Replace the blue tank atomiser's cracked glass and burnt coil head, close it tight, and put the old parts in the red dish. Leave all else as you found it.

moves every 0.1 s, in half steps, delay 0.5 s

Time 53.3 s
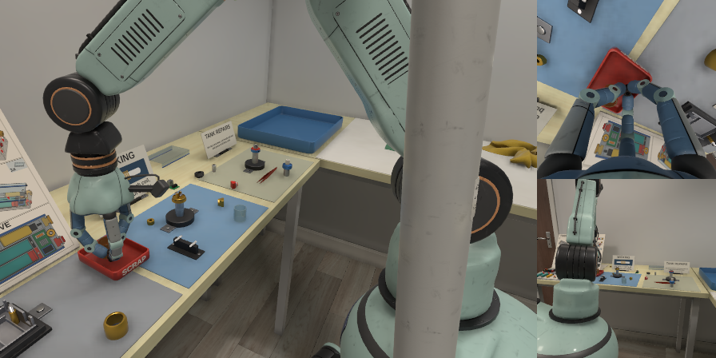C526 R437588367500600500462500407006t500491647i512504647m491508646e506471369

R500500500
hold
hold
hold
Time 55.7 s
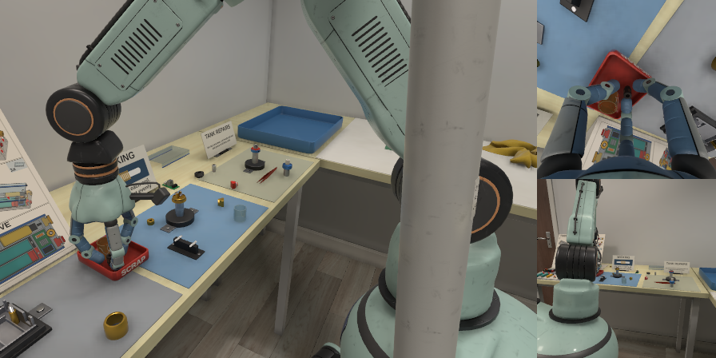C526 R437591367500600500462500407023t500480647i517509647m483510647e504473369

R521438568
R526452589
R529466599
R530478601
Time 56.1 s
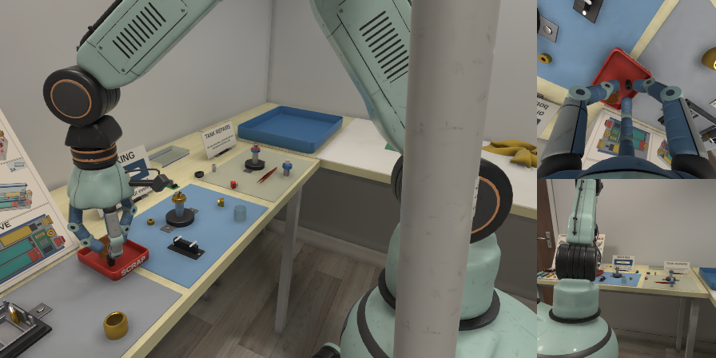C526 R438581369499600500462500407022t500480647i517509647m484510647e509469369

R532486602
R532490604500500500500
R532492604
R532496604
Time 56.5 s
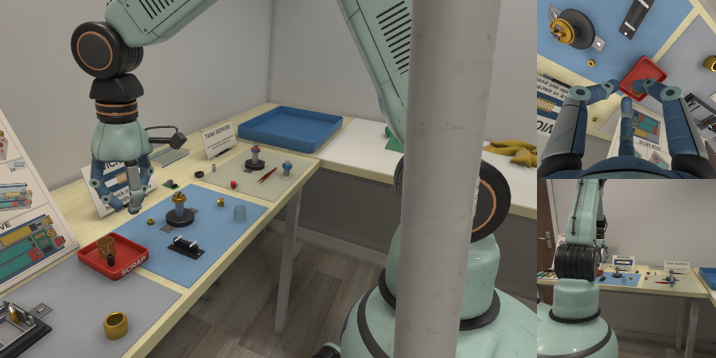C526 R442571384499600500462500407022t500480647i517509647m484510647e516465372

R532500604
R532504604
R530508605
R533510606
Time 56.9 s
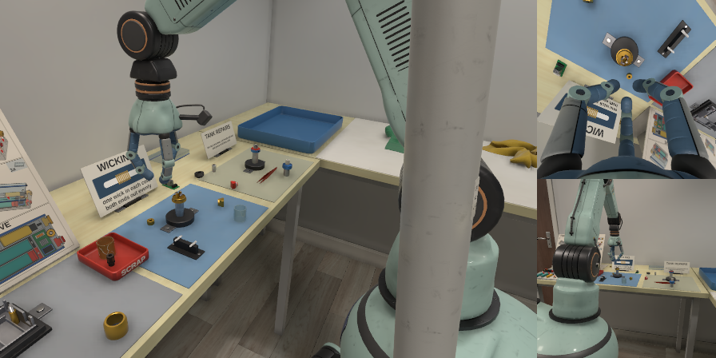C526 R450568409499600499462499407022t500480647i517509647m484510647e522464380

R532514604
R532518602
R532524600
R529530593
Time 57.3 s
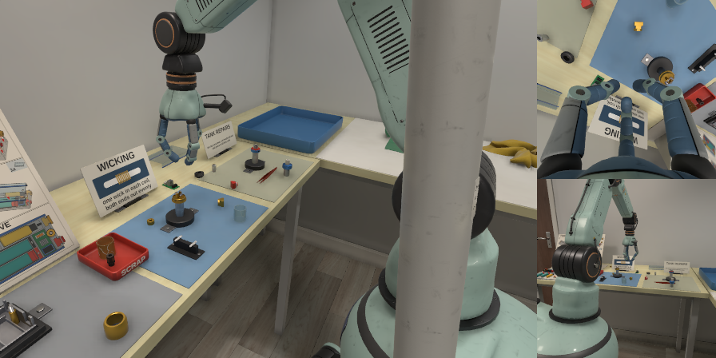C526 R457568429500600499462499407022t500480647i517509647m484510647e522466385

R524536579
R517540558
R509536531
R504528510
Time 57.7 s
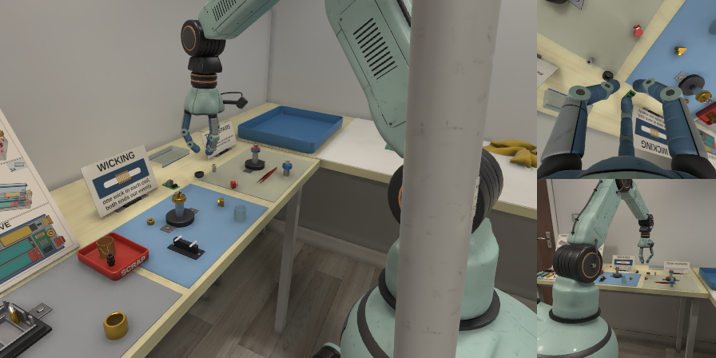C526 R465572455500600499462499407022t500480647i517509647m484510647e520473399

hold
R500504500
hold
hold
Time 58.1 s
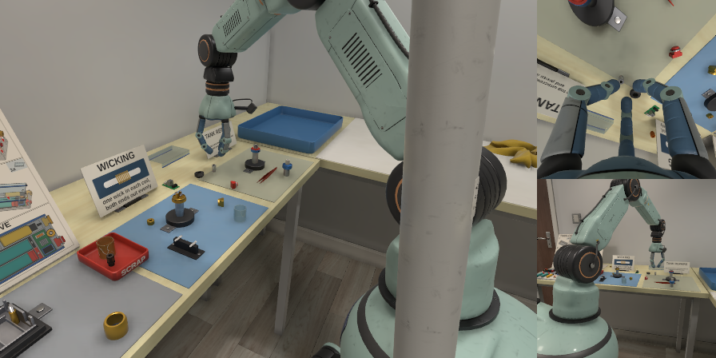C526 R469579468500600499462499407022t500480647i517509647m484510647e519479406

R492510501
R484520504
R484530504
R488534502
R494530501
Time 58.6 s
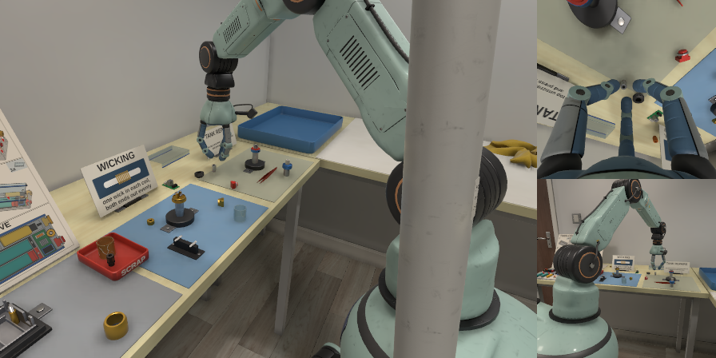C526 R469582468500600500462500407022t500480647i517509647m484510647e518481407

R498522500
hold
hold
hold
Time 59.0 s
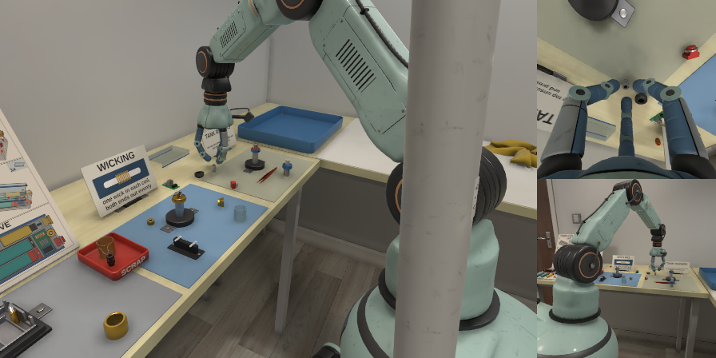C526 R467586469500600500462500407022t500480647i517509647m484510647e516484409

R500500500t500506500i495497500m505497500
hold
Rt500506500i495497500
Rt500506500i495497500m505497500
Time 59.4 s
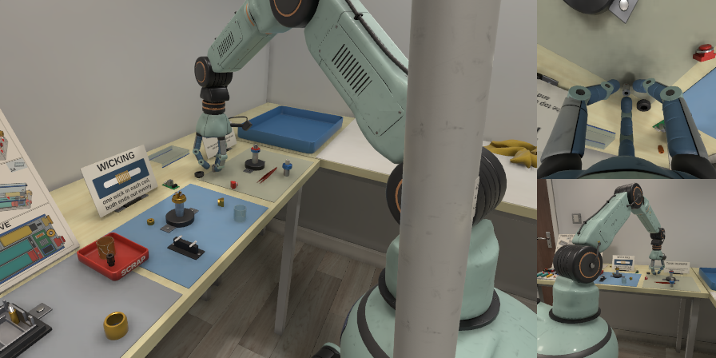C526 R466591469500600500462500407022t500480647i517509647m484510647e514486410

Rt500506500i495497500m505497500
Rt500501499i497498499m501499499
Rt500509495i488493493m511493493
Rt500518489i478488484m522487484
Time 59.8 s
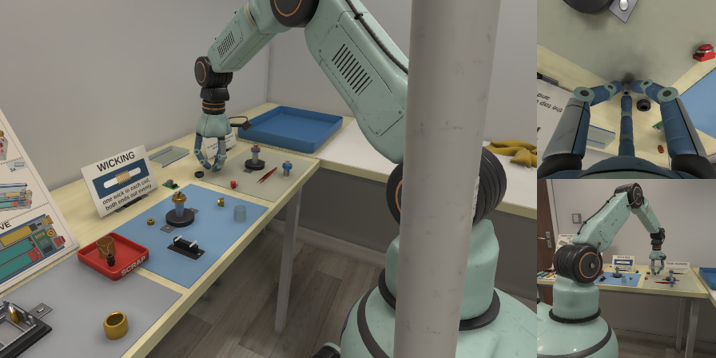C526 R466591469500600500462500407014t500485647i513507647m487508647e514486410

Rt500524485i472484477m529484477
hold
R502488502
R509468503
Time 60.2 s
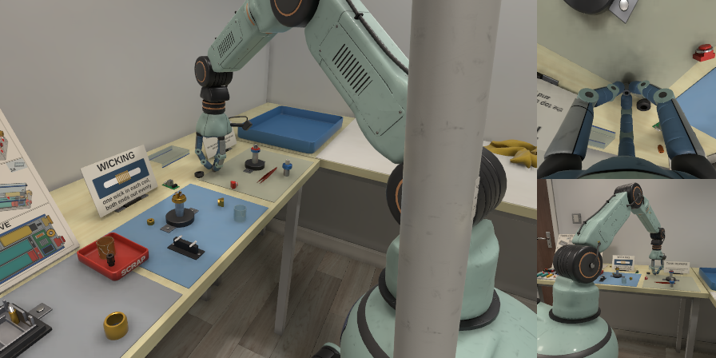C526 R466590469500600500462500407009t500487648i511506648m489507648e514486410

R528450512
R554442524
R576440535
R587444539
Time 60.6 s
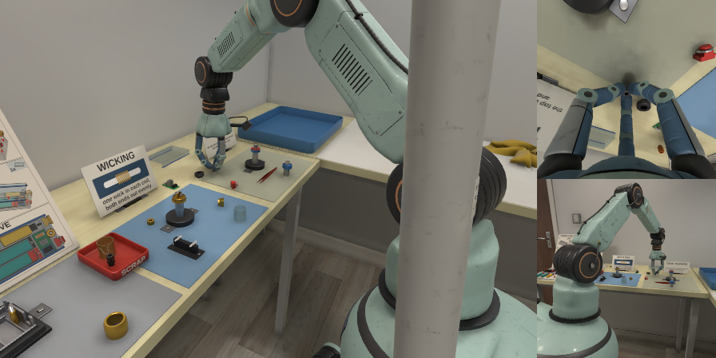C526 R466590469500600500462500407006t500490646i509505646m490506646e514486410

R585454539
R577468537
R557488526
R530510513
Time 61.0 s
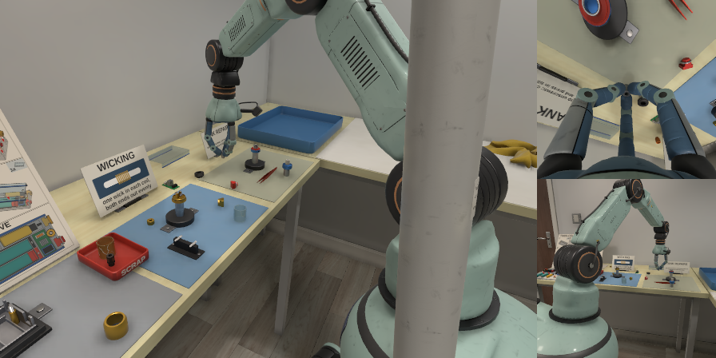C526 R474579473500600500462500407006t500490646i509505646m490506646e519481409

R511516504
hold
hold
hold
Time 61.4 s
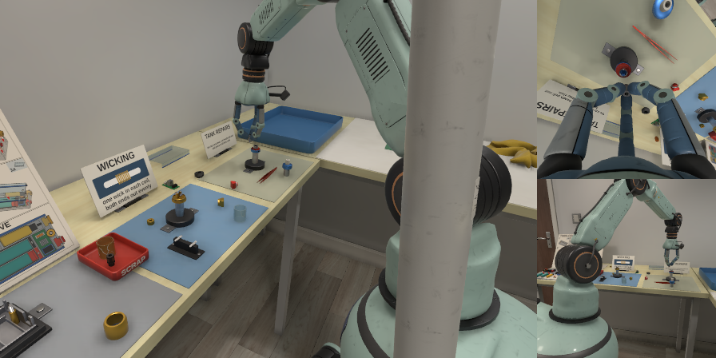C526 R493571481500600500462500407005t500490646i509505646m490506646e529475409

R500504500
R500506502
hold
R500504500
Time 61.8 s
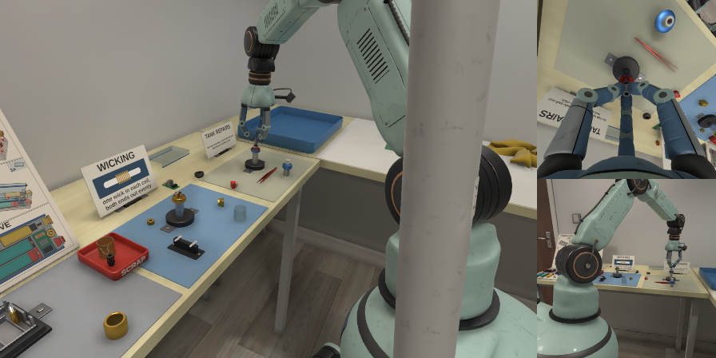C526 R495573482500600500462500407005t500490646i509505646m490506646e529476410

R500506500
R500506500
R500508500
R500512500
R500514500
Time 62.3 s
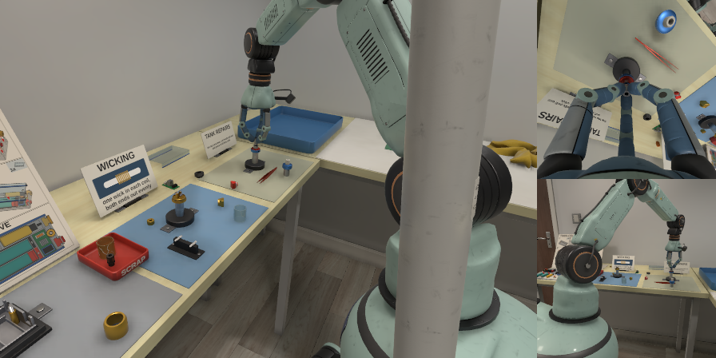C526 R495573482500600500462500407005t500490646i509505646m490506646e529476410

R500516500
R500518500
R500520500
R500522500
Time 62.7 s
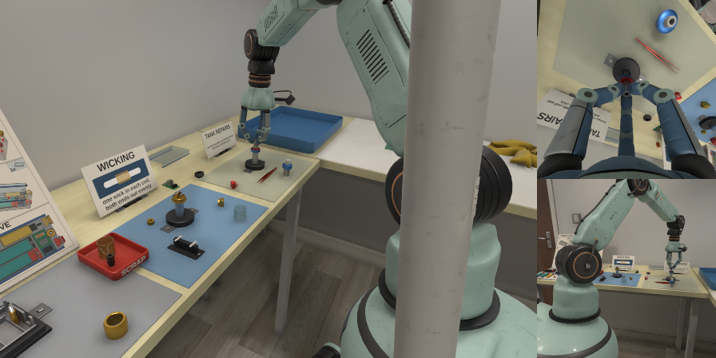C526 R495574482500600500462500407005t500490646i509505646m490506646e529476410

R500520500
hold
R500520500
hold
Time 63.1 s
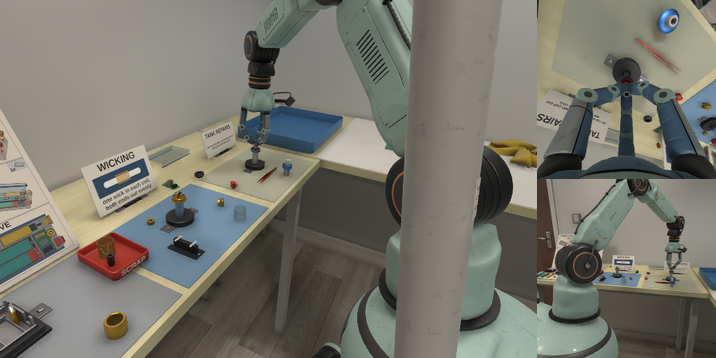C526 R495575482500600500462500407005t500490646i509505646m490506646e529477411

hold
R500514500
R500508500
R500502500
R500498500
R500498500
hold
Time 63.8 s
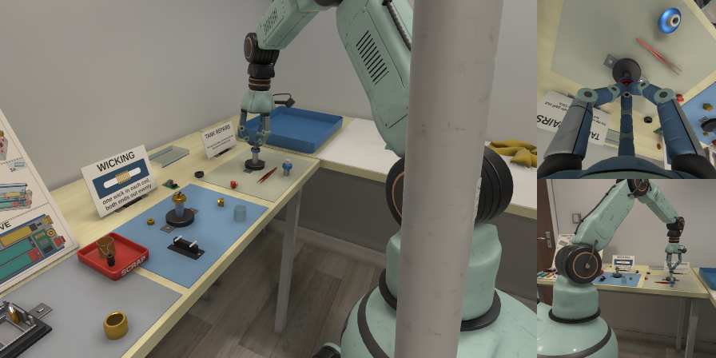C526 R495576482500600500462500407005t500490646i509505646m490506646e529477411

hold
R500498500t500512494i485492491m515491491
Rt500501500i499500500m501500500
Rt500498500i502501500m498501500
Rt500496500i503502500m497502500
Rt500490499i509505499m492505499
Rt500482499i516509499m484509499
Rt500486500i512507500m488507500
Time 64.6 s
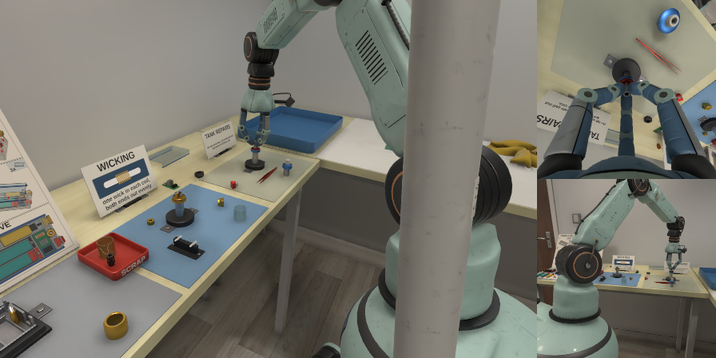C526 R495576482500600500462500407006t500489646i510506646m490506646e529477411

hold
Rm498501501
hold
hold
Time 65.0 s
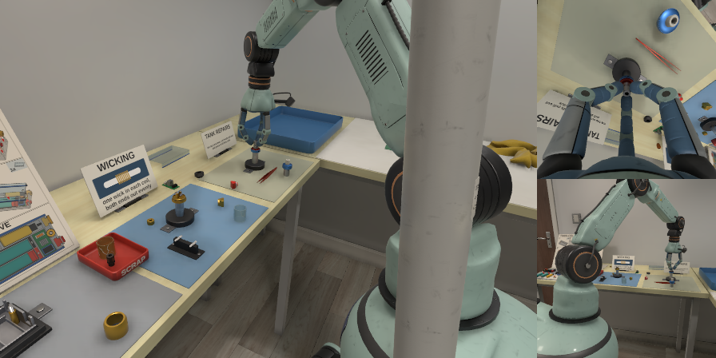C526 R495576482500600500462500407015t500485646i513508646m486508646e529477411

hold
R500488500
R500468500
R499456480
R498456446
R495464418
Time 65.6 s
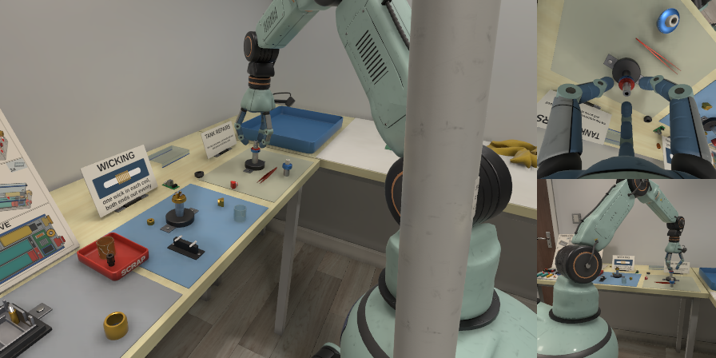C526 R495575482500600500462500407042t500471646i525514646m475515647e529477411

R493476404
R492488398
R494496394
R494500394
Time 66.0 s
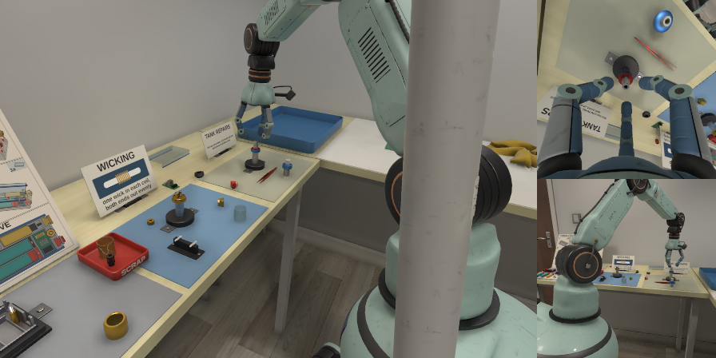C526 R495570480500600500462500407042t500471646i525514646m475515647e530474408

R494504394
R494510394
R494514394
R492520398
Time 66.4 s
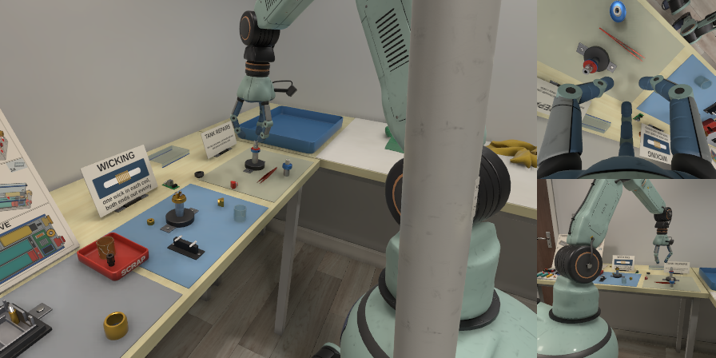C526 R493564458500600501462501407042t500471646i525514646m475515647e535462389

R493526400
R494534410
R495542430
R497542456
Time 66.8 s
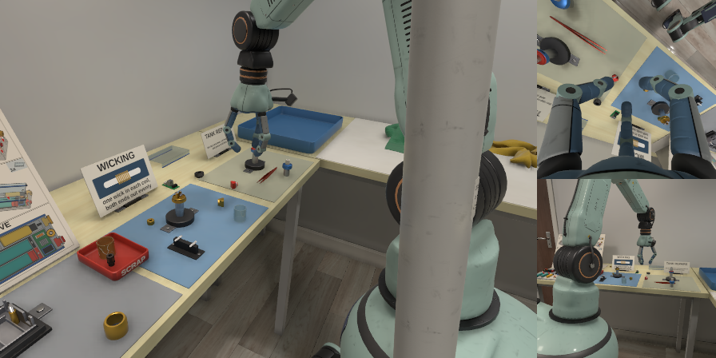C526 R492565437500600501462501407042t500471646i525514646m475515647e539457380

R499536480
R499524494
hold
hold
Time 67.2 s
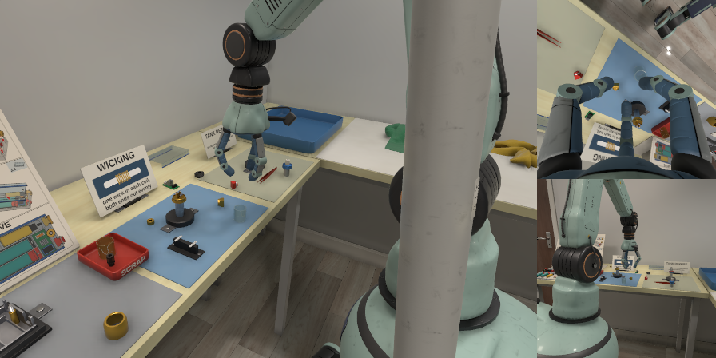C526 R490571415500600501462501407042t500471646i525514646m475515647e544454373

hold
R498512502
R496526503
R496534503
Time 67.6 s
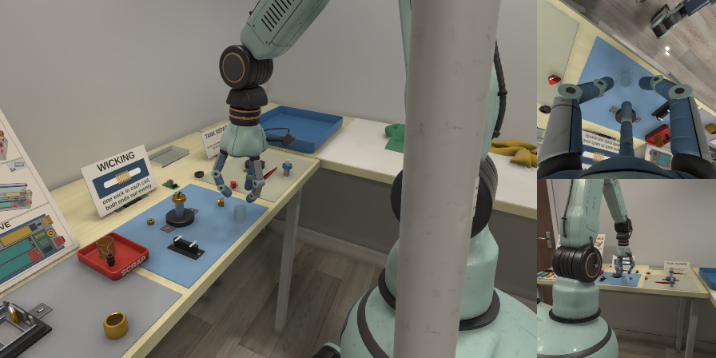C526 R489579409500600500462500407042t500471646i525514646m475515647e541455374

R498536500
R500530500
R500520500
R500510500
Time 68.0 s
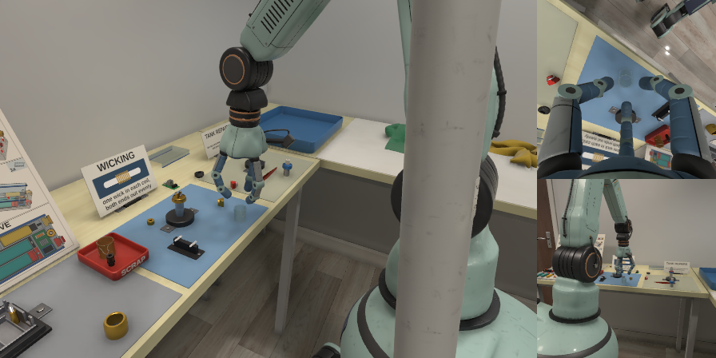C526 R489580409500600500462500407042t500471646i525514646m475515647e540456375

hold
hold
hold
Rt500504500i496498500m505497500
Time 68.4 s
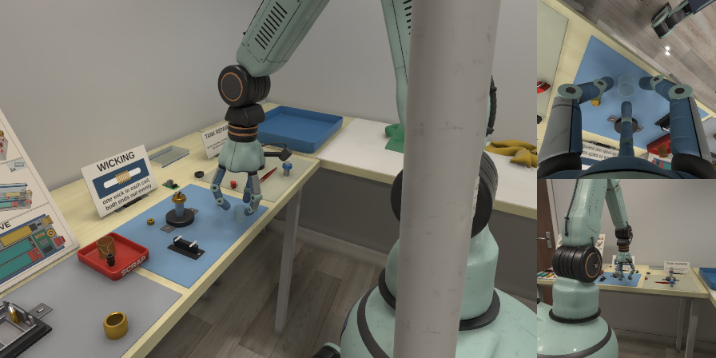C526 R489587410500600500463500407042t500471646i525514646m475515647e535458378

hold
Rt500504500m505497500
Rt500504500i496498500m505497499
Rt500504500i496498500m505497499
Rt500504500m505497500
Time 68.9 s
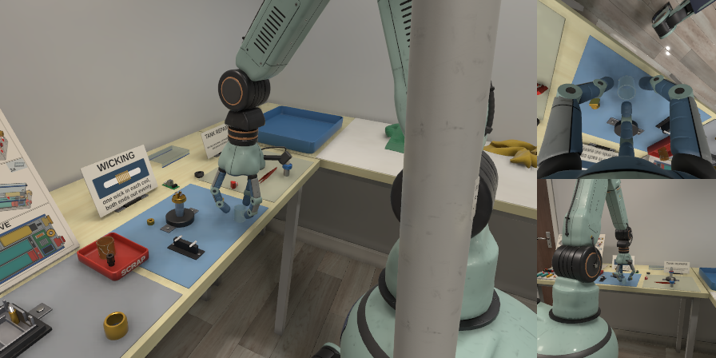C526 R489588410500600500463500407042t500471646i525514646m475515647e534458379

Rt500504500i496498500
Rt500505500i499499500m499500500
Rt500503499i496497498m504498498
Rt500506496i491494495m510494494
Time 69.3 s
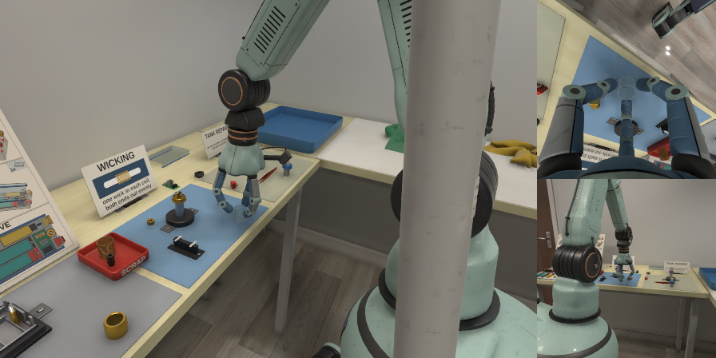C526 R489588410500600500463500407030t500476646i520512646m481511647e534458379

Rt500508496i488493494m513492493
Rt500506497i491495496m509494495
Rm508495496
hold
R500490502
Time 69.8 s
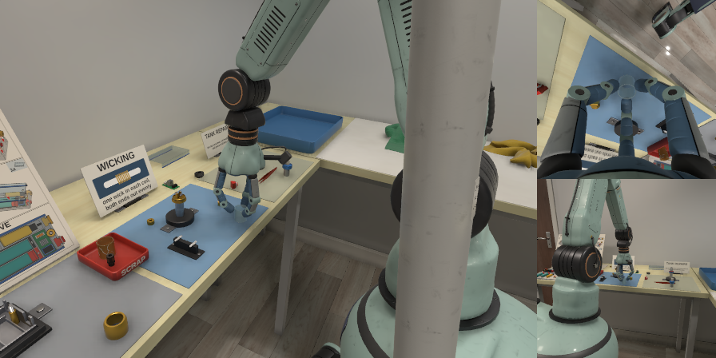C526 R489588410500600500463500407025t500480647i518511647m483510647e535458379

R501472504
R501456522
R504448550
R506448576
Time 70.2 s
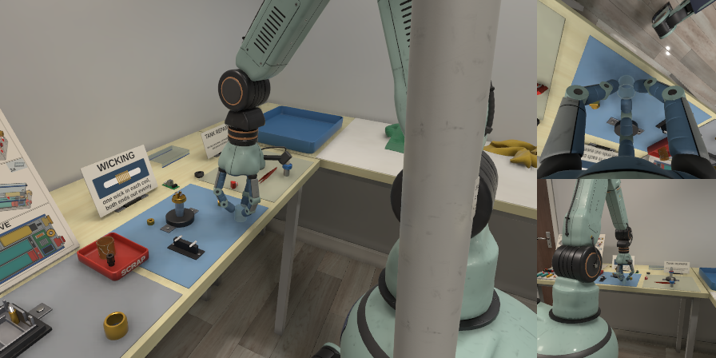C526 R489588410500600500463500407023t500479646i517510646m484509646e534458379

R506454588
R507460594t500508496i490494495m510495495
R507466594t500509496i489494494m512494494
R507470598t500510496i488493494
